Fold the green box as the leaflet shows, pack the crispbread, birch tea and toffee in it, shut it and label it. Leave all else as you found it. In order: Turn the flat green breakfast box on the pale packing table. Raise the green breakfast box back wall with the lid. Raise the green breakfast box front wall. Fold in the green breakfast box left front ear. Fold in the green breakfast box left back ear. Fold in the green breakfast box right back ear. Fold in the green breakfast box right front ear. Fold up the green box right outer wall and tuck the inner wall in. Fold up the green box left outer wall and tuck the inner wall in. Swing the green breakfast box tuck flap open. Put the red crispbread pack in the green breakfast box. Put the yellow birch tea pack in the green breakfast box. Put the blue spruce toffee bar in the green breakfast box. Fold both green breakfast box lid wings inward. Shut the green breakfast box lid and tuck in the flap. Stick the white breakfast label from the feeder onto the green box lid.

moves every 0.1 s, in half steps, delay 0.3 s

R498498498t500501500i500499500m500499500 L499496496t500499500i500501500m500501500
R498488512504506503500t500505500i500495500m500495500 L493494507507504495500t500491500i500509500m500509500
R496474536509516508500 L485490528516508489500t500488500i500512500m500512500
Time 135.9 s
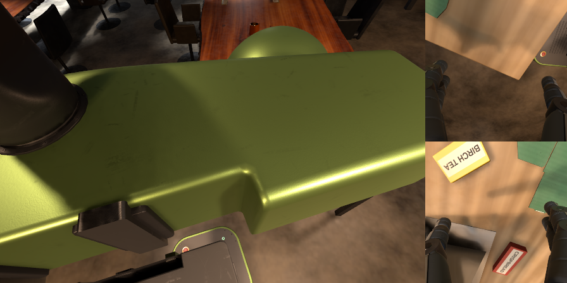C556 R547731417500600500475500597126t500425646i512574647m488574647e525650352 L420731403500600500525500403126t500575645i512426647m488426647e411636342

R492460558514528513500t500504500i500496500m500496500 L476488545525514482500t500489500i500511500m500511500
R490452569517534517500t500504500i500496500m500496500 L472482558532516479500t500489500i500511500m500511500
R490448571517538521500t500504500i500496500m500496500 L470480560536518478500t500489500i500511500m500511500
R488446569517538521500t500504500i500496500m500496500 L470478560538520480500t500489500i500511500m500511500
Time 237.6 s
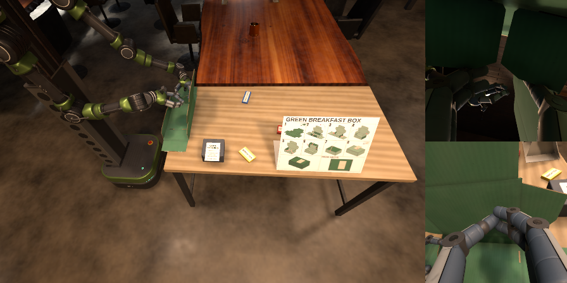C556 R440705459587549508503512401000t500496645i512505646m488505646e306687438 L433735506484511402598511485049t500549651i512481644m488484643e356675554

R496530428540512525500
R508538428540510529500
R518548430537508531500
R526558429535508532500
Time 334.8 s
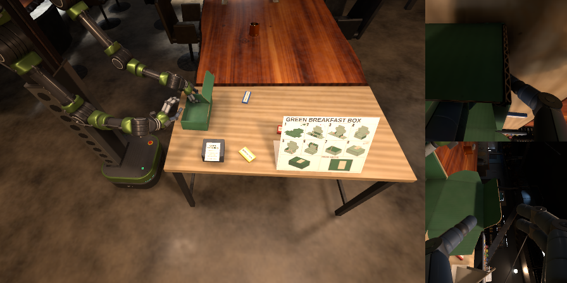C556 R441690440563493578490400499056t500463646i512536647m488536646e324684428 L458748507544589489525500597003t500517644i512495646m488497646e352676530

R484526550502486511500 Lt500503499i500496499m500497499
R481526552500486510500 L498492502t500508500i500487500m500487500
R480526549500486510500 L496466501t500517500i500479500m500480500
R478524549500484510500 L493434503t500523501i500477501m500474501
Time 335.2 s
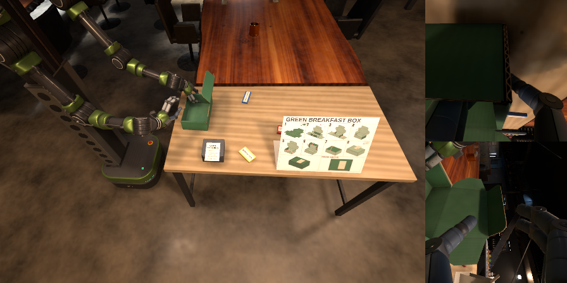C556 R440693445558494581493400498056t500463646i512536647m488536646e324684429 L458748507544589489525500597008t500519645i512493646m488495646e352676530

R476524549502484511500 L487406504t500526501i500473501m500471501
R474524548502484511500 L481396507498500500500t500527500i500471500m500468500
R474524548500484510500 L473406516494494499500i500477500m500476500
R474524548500484512500 L469424527487486496500t500508499
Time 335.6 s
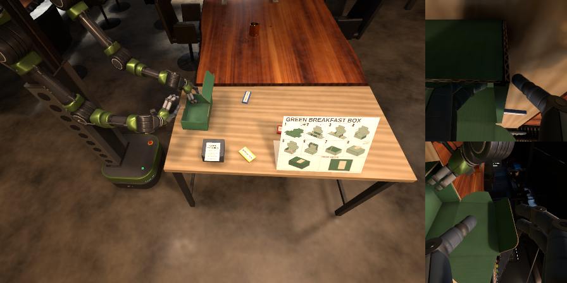C556 R436698455551498586501400497056t500463646i512536647m488536646e325684431 L457742507544589489525500597051t500539646i512471647m488472647e349677531

R474524548500484512500 L465452541481476495500t500499499
R472524548500484512500 L462476548475468494500t500497500
R470524546500482510500 L459488554471464491500
R468522545500484510500 L459492554471464491500
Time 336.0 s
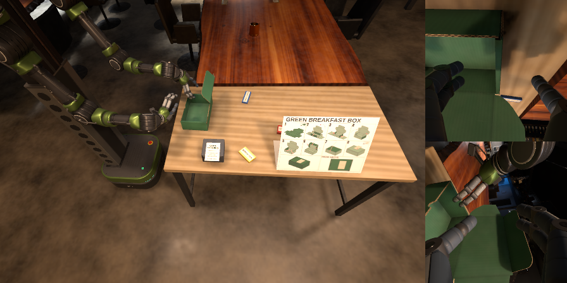C556 R432703463542500591507400496056t500463646i512536647m488536646e325684432 L453727510546588487520504598098t500560645i512445647m488445647e343681534

R471520542500484510500 L454490555471462491500
R474516536501488508500 L455488553471462491500
R482512521 L450488555471462493500
R490506511500496502500 L449486552471462493500
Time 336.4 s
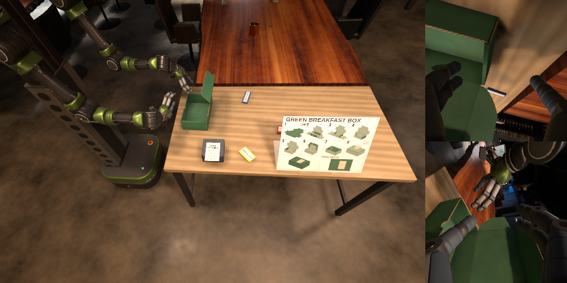C556 R428707470535502594513401497056t500463646i512536647m488536646e325684433 L447724518552584483503518598096t500558645i512444647m488444647e337683538

L445482552473462493500
R498498502 L443480549473462493500
L441478551473462493500
L439476551473460493500
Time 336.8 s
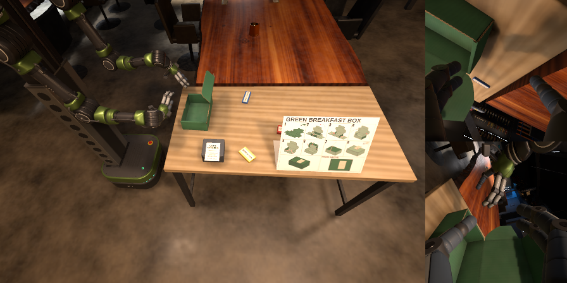C556 R424709474529503596517402497056t500463646i512536647m488536646e325684434 L439722528560578482481536591096t500558645i512444647m488444647e325686544

L437474546475462494500
L440474541477464494500
L459482528485476495500
L477490514
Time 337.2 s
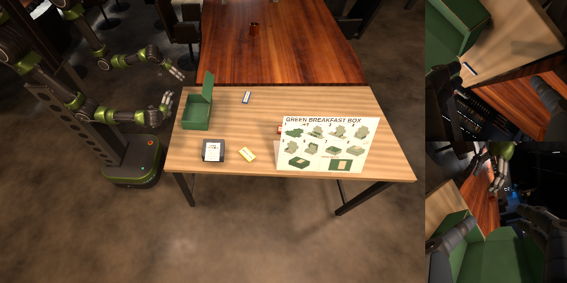C556 R424709474529503596517402498056t500463646i512536647m488536646e326684434 L431719535566573484465550580096t500558645i512444647m488444647e317687547

hold
hold
hold
hold
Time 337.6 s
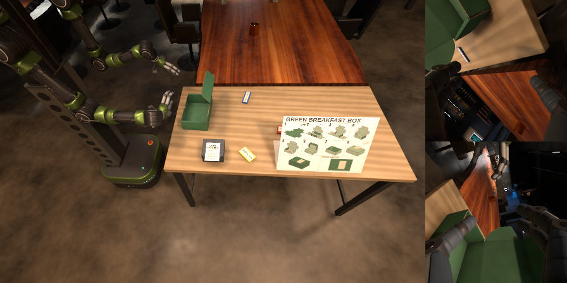C556 R424709474529503596517402498056t500463646i512536647m488536646e326684434 L423715541571569488454559567096t500558645i512444647m488444647e308688548

hold
hold
R496498499
hold
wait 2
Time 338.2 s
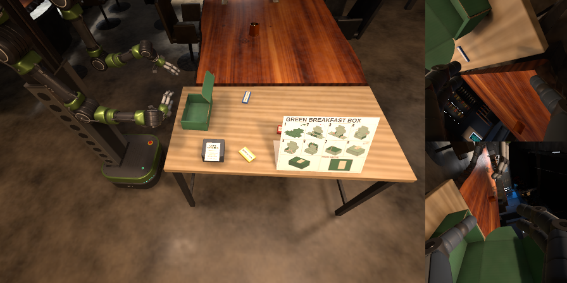C556 R424709474529503596517402498056t500463646i512536647m488536646e326684434 L423715541571569488454558567096t500558645i512444647m488444647e308688548

B500499500
B501495500
B503488500
B504481500
B505475500
B507470500
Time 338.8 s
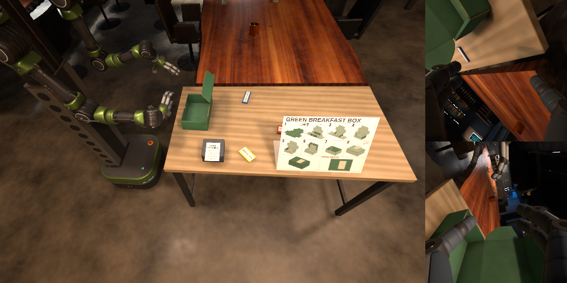C556 R424709473529503596517402498056t500463646i512536647m488536646e326684432 L423715539571569487454559567096t500558645i512444647m488444647e309688546

L497498495 B508464500
B509459500
B510454500
B512449500
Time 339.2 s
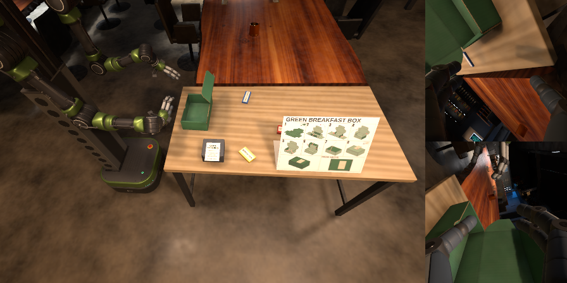C556 R425709462529503596517402498056t500463646i512536647m488536646e327684423 L424715528571569488454559567096t500558645i512444647m488444647e310688537

B512444500
B513441500
B514437500
B515434500
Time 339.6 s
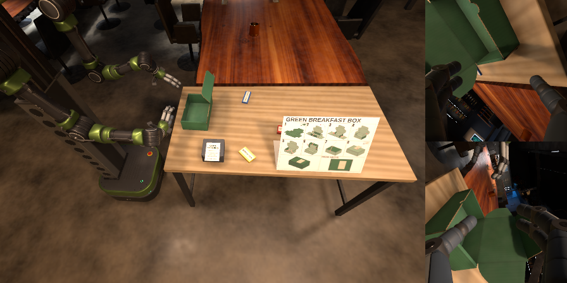C556 R428709438529503596517402498056t500463646i512536647m488536646e330684397 L427716504571569487454559567096t500558645i512444647m488444647e313688512

B515432500
B515430500
B516428500
B516427500
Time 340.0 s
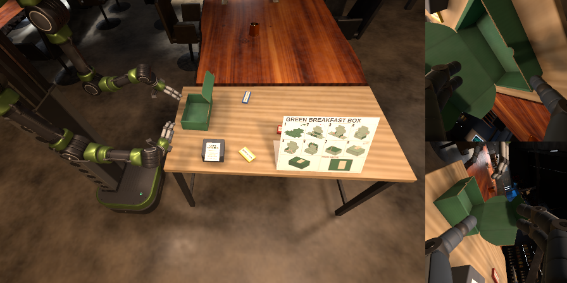C556 R431709413529503596517402498056t500463646i512536647m488536646e332684376 L430715480571569488454559567096t500558645i512444647m488444647e315688491

B516427500
B516428500
B516428500
B516429500
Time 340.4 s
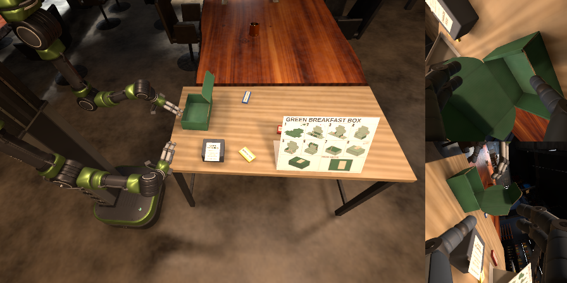C556 R435709382529503596517402498056t500463646i512536647m488536646e336684345 L434715448571569488454558567096t500558645i512444647m488444647e319688460

B516431500
B515434500
B514436500
B513439500
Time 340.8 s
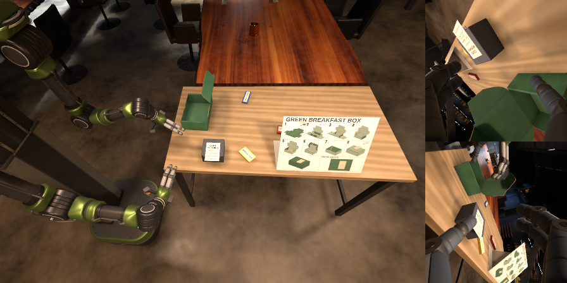C556 R439709350529503596517402498056t500463646i512536647m488536646e340684314 L438715417571569488454558567096t500558645i512444647m488444647e323688428

B512443500
B512448500
B511453500
B510457500
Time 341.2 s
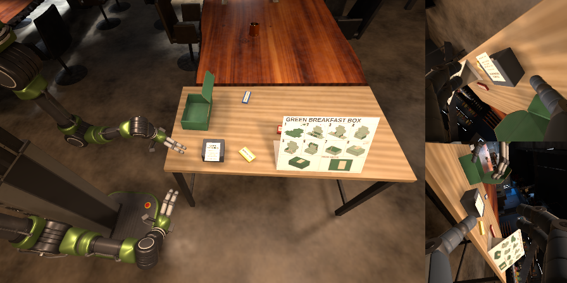C556 R442709320529503596517402497056t500463646i512536647m488536646e344684280 L441715386571570488454558567096t500558645i512444647m488444647e327688394

B508462501
B507468501
B506474500
B504480499
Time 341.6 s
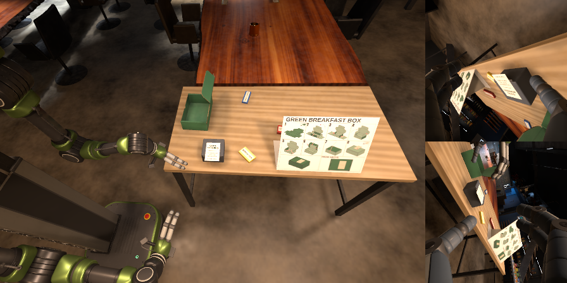C556 R445709303529503596517402498056t500463646i512536647m488536646e346684265 L444715369571570488454558567096t500558645i512444647m488444647e329688379

B503486500
B502492500
B502498500
B504500500
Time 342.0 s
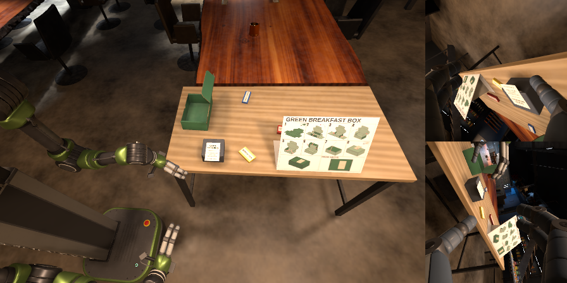C556 R446709291529503596517402497056t500463646i512536647m488536646e347684251 L445715358571570488454558567096t500558645i512444647m488444647e330688366

B510501500
R500500500 B516500500
B522500500
B528499500
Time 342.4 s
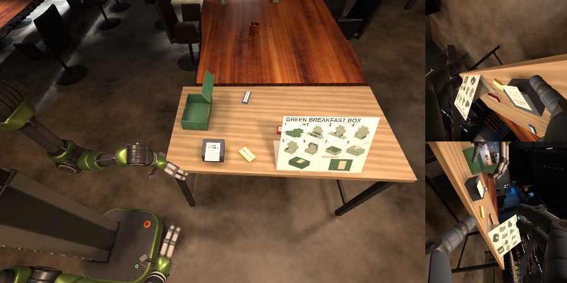C556 R447709291529503596517401498056t500463646i512536647m488536646e348684251 L446715358571569488454559567096t500558645i512444647m488444647e331688365

B533500500
B538500500
B542500501
B546500501
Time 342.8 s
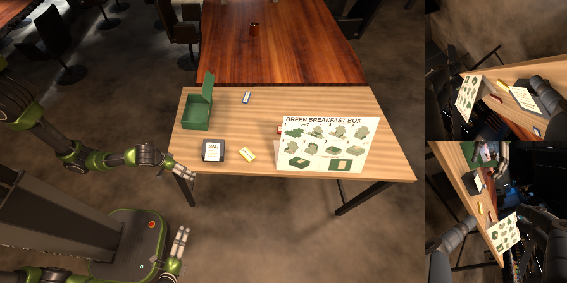C556 R457709290529503596517402498056t500463646i512536647m488536646e357684250 L456715356571569488454558567096t500558645i512444647m488444647e340688364

B550500500
B554500500
B556500500
B558500500
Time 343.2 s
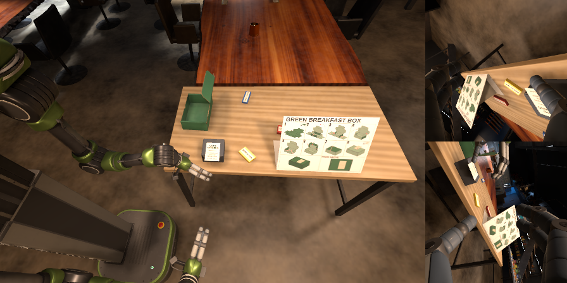C556 R476709289529503596517402498056t500463646i512536647m488536646e375684248 L474715355571569488454558567096t500558645i512444647m488444647e357688362

B561500500
B563500501
B563500501
B563500500
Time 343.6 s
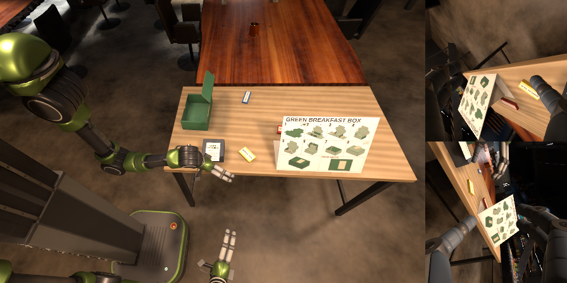C556 R500709286529503596517402498056t500463646i512536647m488536646e398684246 L499715353571569488454558567096t500558645i512444647m488444647e381688360

B563500500
B562500500
B561500500
B559500500
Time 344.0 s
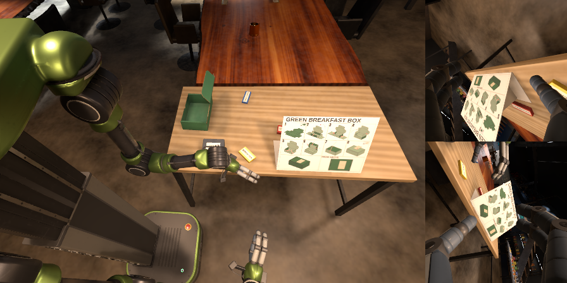C556 R527709284529503596517402498056t500463646i512536647m488536646e425684243 L526716350571570488454558567096t500558645i512444647m488444647e408688358

B557500500
B554500500
B550500500
B546500501
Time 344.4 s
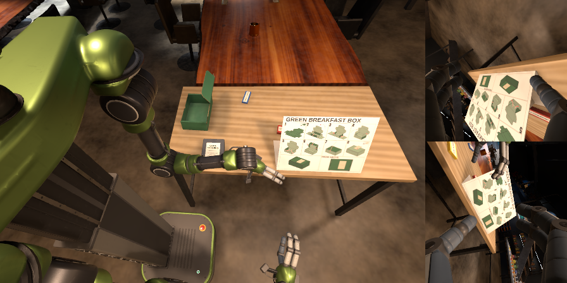C556 R556709281529503596517402498056t500463646i512536647m488536646e457684240 L554716348571570488454558567096t500558645i512444647m488444647e440688355

B543500501
B539500500
B533500500
B528500500
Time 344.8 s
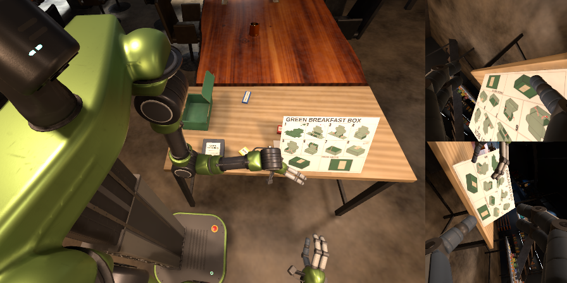C556 R576709279529503596517402498056t500463646i512536647m488536646e477684239 L574715346571570488454558567096t500558645i512444647m488444647e460688353

B522500500
B517500500
B511500500
B506500500
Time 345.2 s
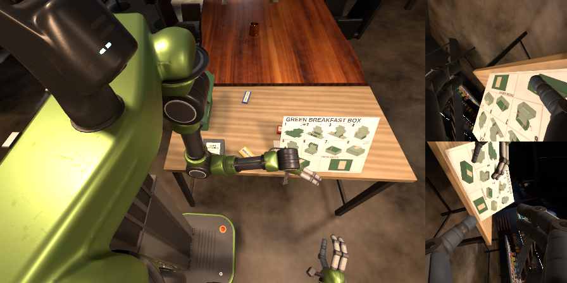C556 R589709278529503596517402498056t500463646i512536647m488536646e490684237 L587716345571570488454558567096t500558645i512444647m488444647e472688352

hold
hold
hold
hold
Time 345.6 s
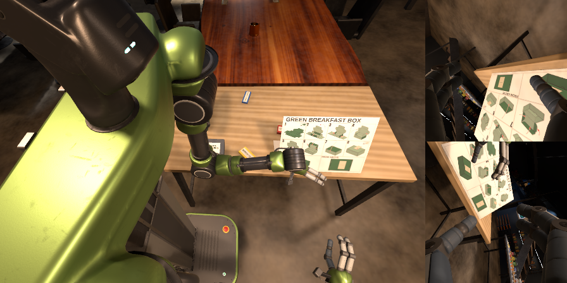C556 R591709278529503596517402498056t500463646i512536647m488536646e493684237 L590715344571570488454558567096t500558645i512444647m488444647e475688351

hold
L521490520495488495500t500499500i500499500m500499500
L540478539488476490500t500493501i500504500m500504500
L561464559482466485500t500497500i500502500m500502500
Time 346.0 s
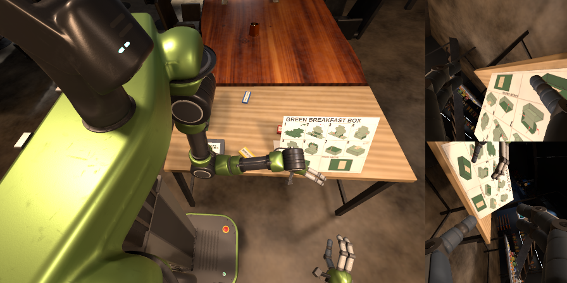C556 R591709278529503596517402498056t500463646i512536647m488536646e493684237 L590715344571569488454558567096t500558645i512444647m488444647e475688351

L570456566479462482500t500492500i500505500m500505500
L577448574479460480500t500483499i500513500m500513500
L579440576477460480500t500502500i500501500m500500499
L580430578479464480500i500497500
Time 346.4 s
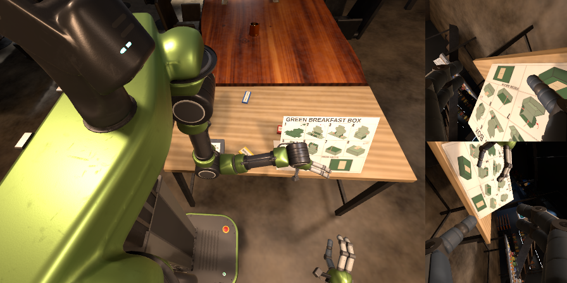C556 R591709278529503596517402498056t500463646i512536647m488536646e493684237 L599711352577564494449567554089t500552646i512447647m488447647e482687351

L580422578479468478500m500494500
L578416578481472479500
L577412576481474481500
L573410575481476481500
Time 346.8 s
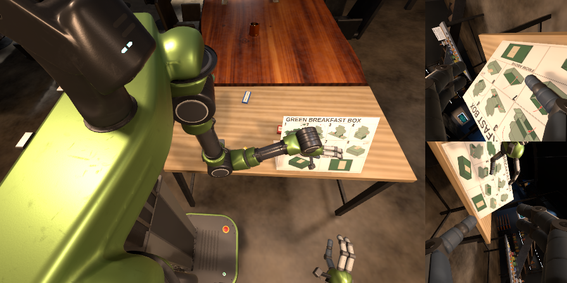C556 R591709278529503596517402498056t500463646i512536647m488536646e493684237 L613700365584554504448579533088t500553646i512448647m488448646e494686352

L570408577483478483500
L566408580484480485500
L561410585484482487500
L555416596483482491500
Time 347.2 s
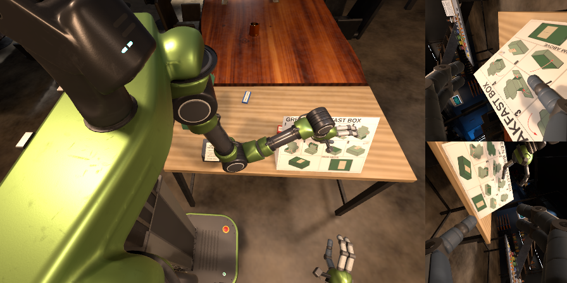C556 R591709278529503596517402498056t500463646i512536647m488536646e493684237 L626685379588545511453587516089t500554646i512448647m488447647e508682356

L547428607482480497500
L533454619479476505500
L515482626476474510500
L493520625475472518500
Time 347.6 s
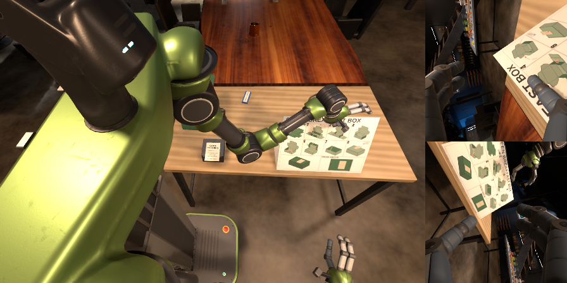C556 R591709278529503596517402498056t500463646i512536647m488536646e493684237 L636671394589542517457590502090t500554646i512448647m488447647e522675364

L477550616474472522500
L461574601471472526500
L451586587471470526500
L441596573471470526500
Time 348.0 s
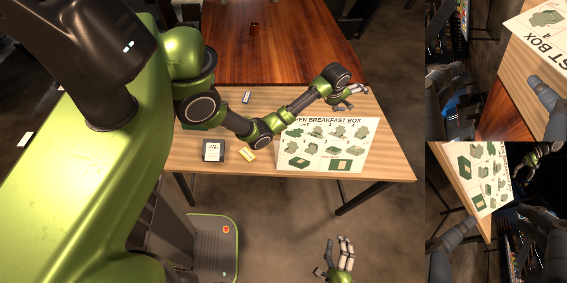C556 R591709278529503596517402498056t500463646i512536647m488536646e493684237 L637672416582552523451585483090t500554646i512448647m488447647e530668375

L437600562472468524500
L433602552470468521500
L430600543470466521500
L427598534470466519500
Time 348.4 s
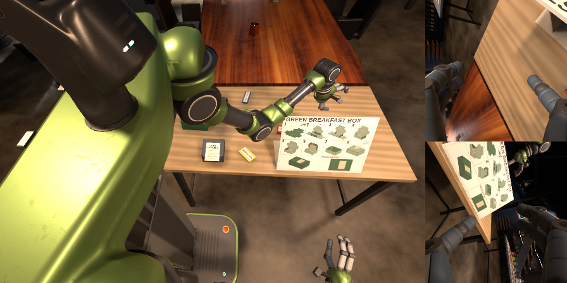C556 R591709278529503596517402498056t500463646i512536647m488536646e493684237 L630686428571566526444574463090t500554646i512448647m488447647e530666380

L428594529473464518500
L428592520473464518500
L431586513471462515500
L432582509471462515500
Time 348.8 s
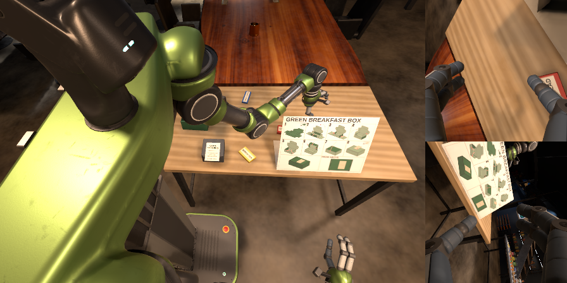C556 R591709278529503596517402498056t500463646i512536647m488536646e493684237 L618704436557578526446559440090t500554646i512448647m488447647e526667384

L433576503471462513500
L433572501473462514500
L436568495473462514500
L438566496473462514500
